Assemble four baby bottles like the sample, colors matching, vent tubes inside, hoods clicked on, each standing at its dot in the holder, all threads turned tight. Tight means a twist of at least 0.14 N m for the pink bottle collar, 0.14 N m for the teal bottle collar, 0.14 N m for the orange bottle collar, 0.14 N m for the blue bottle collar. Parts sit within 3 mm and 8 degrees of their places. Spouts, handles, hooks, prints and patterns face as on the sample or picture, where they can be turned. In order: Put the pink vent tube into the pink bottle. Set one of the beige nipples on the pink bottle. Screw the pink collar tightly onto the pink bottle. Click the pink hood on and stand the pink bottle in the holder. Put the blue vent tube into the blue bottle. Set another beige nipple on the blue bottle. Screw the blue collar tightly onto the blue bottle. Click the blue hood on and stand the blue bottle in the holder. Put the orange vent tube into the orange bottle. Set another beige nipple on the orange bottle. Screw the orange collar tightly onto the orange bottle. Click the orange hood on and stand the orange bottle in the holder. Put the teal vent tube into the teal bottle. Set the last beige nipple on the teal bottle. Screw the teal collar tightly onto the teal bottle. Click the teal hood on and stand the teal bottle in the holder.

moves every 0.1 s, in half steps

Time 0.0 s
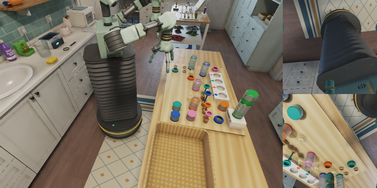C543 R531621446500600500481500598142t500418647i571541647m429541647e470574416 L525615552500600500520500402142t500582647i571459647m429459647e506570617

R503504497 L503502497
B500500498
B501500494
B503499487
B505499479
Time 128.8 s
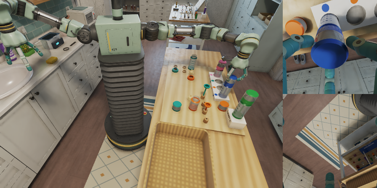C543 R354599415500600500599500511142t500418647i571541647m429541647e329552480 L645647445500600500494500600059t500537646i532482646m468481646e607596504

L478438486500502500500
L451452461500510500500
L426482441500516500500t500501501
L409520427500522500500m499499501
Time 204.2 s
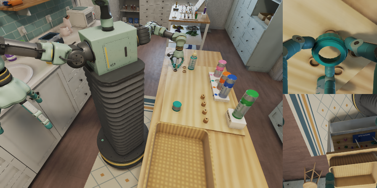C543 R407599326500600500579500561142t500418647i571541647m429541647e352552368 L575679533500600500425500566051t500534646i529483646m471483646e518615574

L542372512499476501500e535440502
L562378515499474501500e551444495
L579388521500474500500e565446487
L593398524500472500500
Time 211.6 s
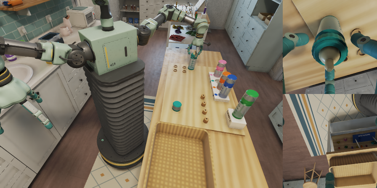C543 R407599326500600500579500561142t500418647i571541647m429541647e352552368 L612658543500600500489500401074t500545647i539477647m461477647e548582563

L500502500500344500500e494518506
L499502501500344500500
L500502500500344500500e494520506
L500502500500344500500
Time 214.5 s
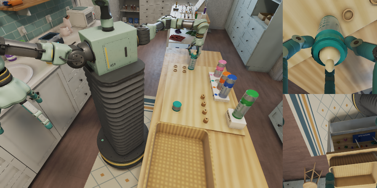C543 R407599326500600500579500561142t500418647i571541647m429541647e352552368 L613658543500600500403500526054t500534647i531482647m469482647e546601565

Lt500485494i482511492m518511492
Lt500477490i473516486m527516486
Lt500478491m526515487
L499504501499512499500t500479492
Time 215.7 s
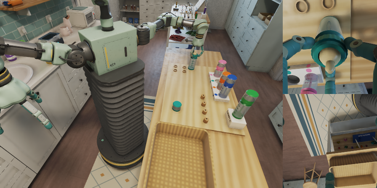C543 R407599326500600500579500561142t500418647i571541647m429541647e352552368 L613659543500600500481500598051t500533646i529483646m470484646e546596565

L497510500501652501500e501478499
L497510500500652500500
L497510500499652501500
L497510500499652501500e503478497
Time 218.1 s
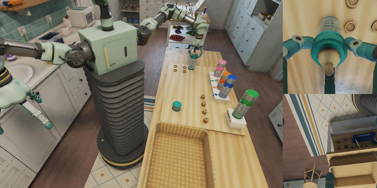C543 R407599326500600500579500561142t500418647i571541647m429541647e352552368 L612660543500600500404500473051t500532646i530483646m471483646e548580562

hold
L499506501t500484495i479512492m520511493
L499504501t500495498i493504498m507504498
L499502501t500501500i501500500m499500500
Lt500502500i502499500m498499500
L499500501500498500500t500503500i502499500m498499500
L499500501500492500500t500504500i503498500m497498500
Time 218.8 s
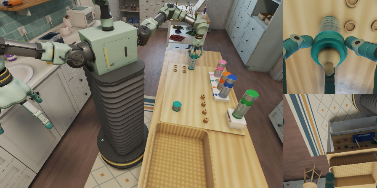C543 R407599326500600500579500561142t500418647i571541647m429541647e352552368 L612659543500600500404500472057t500536646i532481646m469482646e548580562

L499498501500470500500t500510500i508495500m493496500
L500500500500444500500i507496500
L500500500500412500500i504497500e497508503
L500502500500388500500
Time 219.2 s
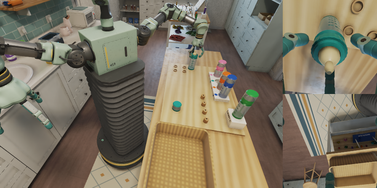C543 R407599326500600500579500561142t500418647i571541647m429541647e352552368 L612659543500600500418500442072t500545646i539477646m462478646e548580562

L497502500500374500500t500501501
L499502501500368500500m499499501e496510504
L497502500500366500500
L497502500500364500500e494514506
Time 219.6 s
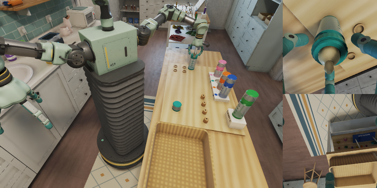C543 R407599326500600500579500561142t500418647i571541647m429541647e352552368 L612659543500600500469500405074t500545647i538477646m461477647e548582563

L497502500500364500500
L500502500500364500500e494518506
L500502500500364500500
L500502500500372500500
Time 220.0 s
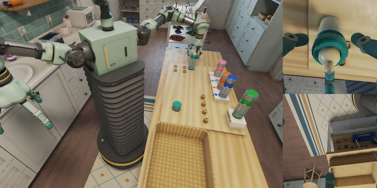C543 R407599326500600500579500561142t500418647i571541647m429541647e352552368 L612659543500600500544500410074t500545647i538477646m461477647e548584563

L499502501500406500500
hold
hold
hold
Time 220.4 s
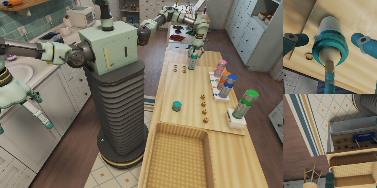C543 R407599326500600500579500561142t500418647i571541647m429541647e352552368 L612659543500600500576500435074t500545647i538477646m461477647e547585563

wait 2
Lt500491500i493505501m507505500
Lt500488500i490506501m510506500
Lt500488500i490506501m511507500
Lt500492500i493504500
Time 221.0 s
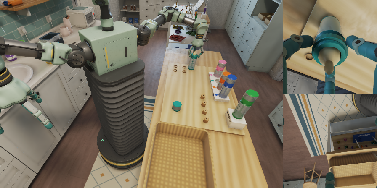C543 R407599326500600500579500561142t500418647i571541647m429541647e352552368 L612659543500600500576500435058t500537647i532481647m467481647e547585564

Lt500490497i488507496m512507496
Lt500478491i474516487m526515487
Lt500468484i462523475m538522476
Li462523475
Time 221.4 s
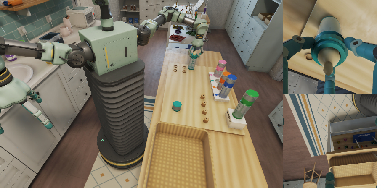C543 R407599326500600500579500561142t500418647i571541647m429541647e352552368 L612659543500600500576500435050t500533646i529482646m472483646e547585564

L499504499i462523476
L499510499
L499516499500506500500i463524476
L499518501500520500500e503512500
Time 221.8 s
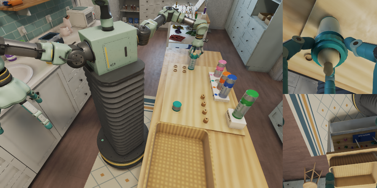C543 R407599326500600500579500561142t500418647i571541647m429541647e352552368 L613660542500600500575500434050t500532646i529482646m471484646e548585563

L499520501500550500500
L499520501500588500500
L499520501500620500500i464523477m537520478
L499520501501638501500e504490496
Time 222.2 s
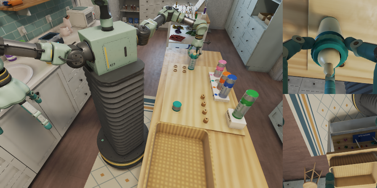C543 R406599326500600500579500561142t500418647i571541647m429541647e352552368 L612660543501600500537500407050t500533646i529482646m472484645e548585563

L499518501501632501500e503494497
L500518503501610501500
L500518503500586503500
L500518503499572501500
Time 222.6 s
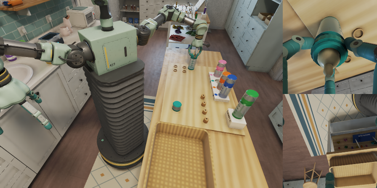C543 R407599326500600500579500561142t500418647i571541647m429541647e352552368 L612660543501600500482500402050t500532645i529482646m472484645e548583563

L500518503499568501500
L500518503500566500500
L500518503501560501500e501502499
L499518501501546501500
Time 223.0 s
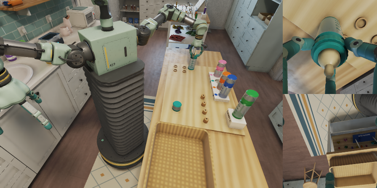C543 R407599326500600500579500561142t500418647i571541647m429541647e352552368 L612660543501600500449500414050t500532645i528481645m471485645e548582562

L501504501500484500500
hold
hold
Li463522478m536522478
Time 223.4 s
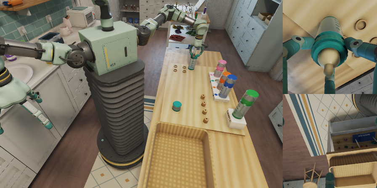C543 R407599326500600500579500561142t500418647i571541647m429541647e352552368 L613660543500600500454500411050t500533645i529482645m472483646e548582563

hold
Lt500484495i479512492m520512492
L500504503t500501500i500501500m501500500
Lt500502500i501500500m499499500
L499502501t500502500i502499500m498498500
L499494501t500503500i502499500m498498500
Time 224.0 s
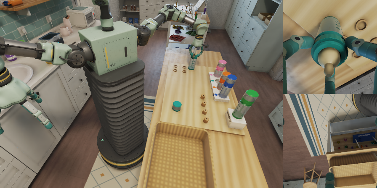C543 R407599326500600500579500561142t500418647i571541647m429541647e352552368 L613660543501600500455500411055t500536646i531481646m469483646e548582563

L499478501t500507500i506497500m493496500
L494462491500498503500t500509500i507497500m493496500
L486448474500496503500t500506501
L474454445500484500500m497498501
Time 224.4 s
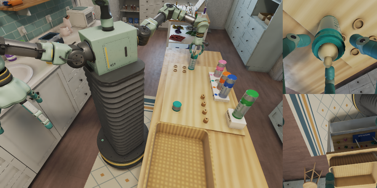C543 R407599326500600500579500561142t500418647i571541647m429541647e352552368 L612655542500600500455500410070t500543646i537478646m463479646e548580562

L460472416500468500500
L449496391500452500500e503506500
L443514379500444500500i500500501e513518496
L442522375500442500500e524530490
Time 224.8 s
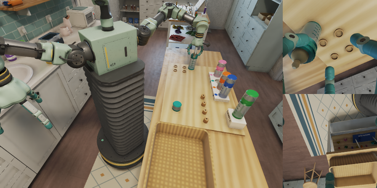C543 R407599326500600500579500561142t500418647i571541647m429541647e352552368 L606652528500600500472500404072t500544647i538478646m462478647e547579562

L443528376500440500500
L442528378497440500500
L440528376497440500500
L440528376497440500500
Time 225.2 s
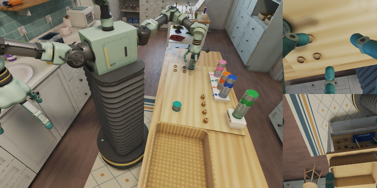C543 R407599326500600500579500561142t500418647i571541647m429541647e352552368 L596656505500600500509500400072t500544647i538478647m462478647e553584559

L440530376500440500500
L442530375500438500500
L442530375500438500500
L442528375499438501500
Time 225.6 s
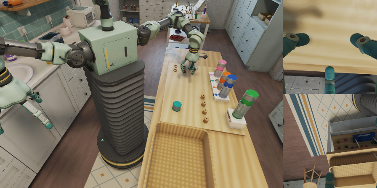C543 R407599326500600500579500561142t500418647i571541647m429541647e352552368 L588660487500600501538500407072t500544647i538478647m462478647e565590550

L442528378499440501500
L442528378499440501500
L442528378500440500500
L440528376500440500500
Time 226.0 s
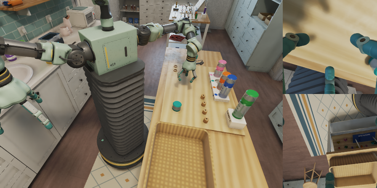C543 R407599326500600500579500561142t500418647i571541647m429541647e352552368 L578665464500600500570500428072t500544647i538478647m462478647e578598533

L440530376500440500500e559548363
L440530376499440499500
L440528376499440499500
L442528378499440499500
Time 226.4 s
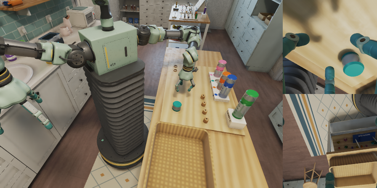C543 R407599326500600500579500561142t500418647i571541647m429541647e352552368 L568670443500600501589500455072t500544647i538478647m462478647e587606510

L442528378499440501500
L447526389499444501500
L456522406499452501500
L467516435500466500500
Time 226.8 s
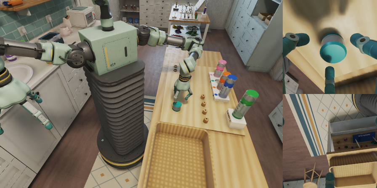C543 R407599326500600500579500561142t500418647i571541647m429541647e352552368 L560674424500600500599500486072t500544647i538478647m462478647e589615488

L482510464
hold
L499502499
hold
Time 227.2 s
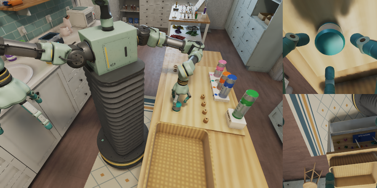C543 R407599326500600500579500561142t500418647i571541647m429541647e352552368 L558675420500600501600500494072t500544647i538478647m462478647e588617482

hold
L499522501i499501500m501501500
L500542503t500493499i491505498m508505498
L500556503t500499500i499501500m501501500
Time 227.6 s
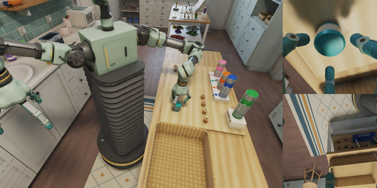C543 R407599326500600500579500561142t500418647i571541647m429541647e352552368 L558677419500600500600500494069t500543647i536479647m463479647e588618483

L500552503t500490498i488507497m512507497
L500536503t500502501i503498501m498499501
L500520503t500502500
Lt500505501i506496501m494496501
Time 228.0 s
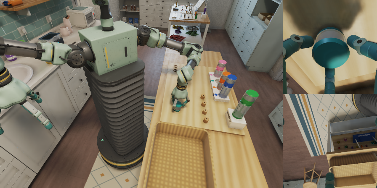C543 R407599326500600500579500561142t500418647i571541647m429541647e352552368 L558684419500600500600500493062t500540647i533481646m467481646e587622483

Li503498500
Lm498499500
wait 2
Lt500496500i497502500m504502500
Lt500488500i490506500m510506500
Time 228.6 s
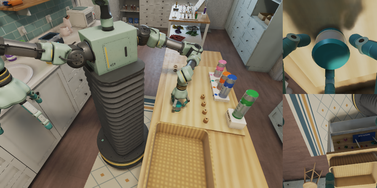C543 R407599326500600500579500561142t500418647i571541647m429541647e352552368 L558684420500600500600500494068t500542647i536479647m463479647e587622483

Lt500488500i490506500m510506500
Lt500492500i493504500m507504500
Lt500496498i494503498m506504498
Lt500490496i486508495m514508495
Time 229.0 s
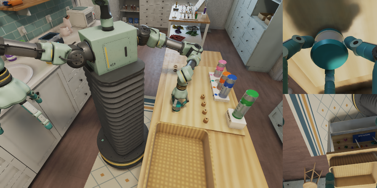C543 R407599326500600500579500561142t500418647i571541647m429541647e352552368 L558684420500600500600500494053t500534647i530482647m469482647e587622483

Lt500484494i479512491m521513491
Lt500484494m521512491
L501498504499498499500
L508478520499490499500i481511493m520511492
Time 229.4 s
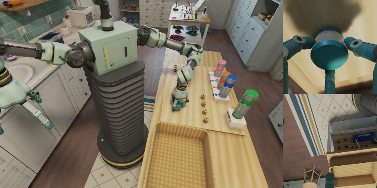C543 R407599326500600500579500561142t500418647i571541647m429541647e352552368 L558684420500600500600500494050t500533646i529483646m471483646e587622483

L518458541500478500500i481511492
L532444572500456500500
L543442601500434500500
L551444618500418500500
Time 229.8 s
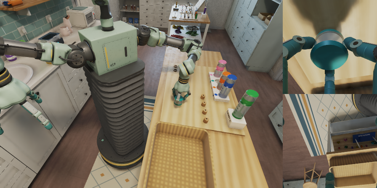C543 R407599326500600500579500561142t500418647i571541647m429541647e352552368 L561678427500600500600500509050t500532646i529483646m471483646e588617494

L555448625500412500500
L557452626500410500500
L557454626500410500500
L555454625500410500500
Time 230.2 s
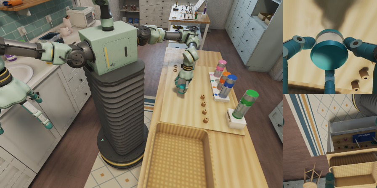C543 R407599326500600500579500561142t500418647i571541647m429541647e352552368 L571668449500600500580500560050t500532646i529483646m471483646e584608518

L554454626500410500500
L555454628500410500500
L555454628501410501500
L557454626500410500500e421422602
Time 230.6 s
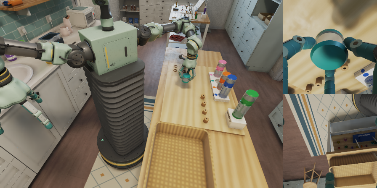C543 R407599326500600500579500561142t500418647i571541647m429541647e352552368 L579661467500600500545500589050t500532646i529483646m471483646e574593539

L555454625500410500500
L555454625500410500500
L555454628500410500500
L555454628501410499500
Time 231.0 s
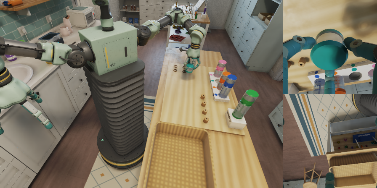C543 R407599326500600500579500561142t500418647i571541647m429541647e352552368 L590652490500600500489500599050t500532646i529483646m471483646e560583553

L555456628501410499500
L555454625501410499500e442478540
L557454626500410500500e450482532
L557454626500410500500
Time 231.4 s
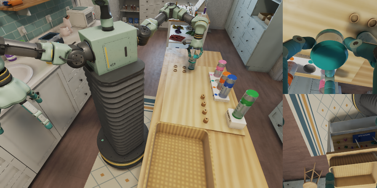C543 R407599326500600500579500561142t500418647i571541647m429541647e352552368 L599645511500600500441500581050t500532646i529483646m471483646e550578561

L555456628500410500500
L554458626501412499500
L553466622501416499500
L546484607501434499500
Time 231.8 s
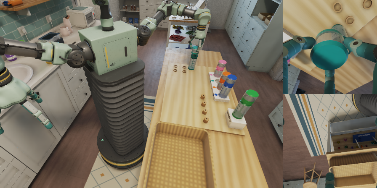C543 R407599326500600500579500561142t500418647i571541647m429541647e352552368 L607638529500600500412500548050t500532646i529483646m471483646e545575563

L536504582500456500500
L521512550500478500500
L510510524t500486495i482512492m519512492
hold
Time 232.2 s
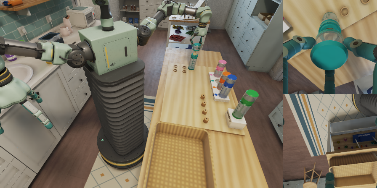C543 R407599326500600500579500561142t500418647i571541647m429541647e352552368 L613638543500600500403500524050t500532646i529483646m471483646e546575563

hold
hold
L499518501
L500536503
